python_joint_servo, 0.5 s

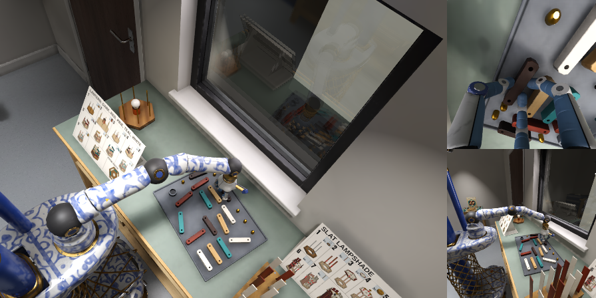R joints 6 80 -43 39 45 71 161, 670 -211 30, 1 1 -100, -97 25 0, 24, tips 0 -22 146, 16 11 145, -16 11 145. Torso joints 585. Base. Camera 55 -531 1423, 47 30 -83, 70 -70 15
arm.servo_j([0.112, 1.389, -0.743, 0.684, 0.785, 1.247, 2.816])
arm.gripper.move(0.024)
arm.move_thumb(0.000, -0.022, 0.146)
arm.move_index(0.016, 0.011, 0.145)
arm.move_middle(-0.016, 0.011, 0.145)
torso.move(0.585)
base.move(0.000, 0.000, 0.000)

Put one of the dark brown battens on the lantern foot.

arm.servo_j([0.085, 1.300, -0.729, 0.738, 0.743, 1.280, 2.638])
arm.gripper.move(0.009)
arm.move_thumb(0.000, -0.017, 0.144)
arm.move_index(0.015, 0.007, 0.144)
arm.move_middle(-0.015, 0.007, 0.144)
